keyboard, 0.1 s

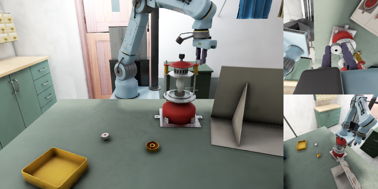R 244 172 792, 1 100 0, 36 -1 -93, 25. Base. Camera 405, -1 39 92, 100 3 0

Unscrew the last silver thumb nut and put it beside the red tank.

> d1 f14 w3 e10 x8
